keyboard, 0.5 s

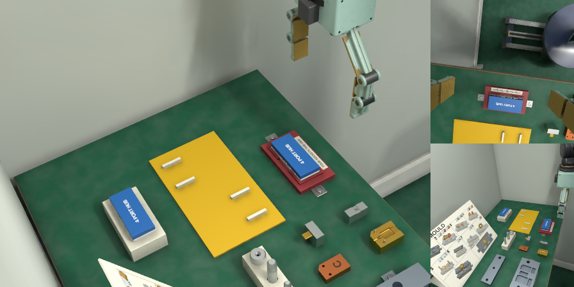R 137 843 918, -2 100 1, 49 1 -87, 173. Camera 996, -6 73 68, 100 8 0

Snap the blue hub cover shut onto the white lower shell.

> d11 r11 w10 z3
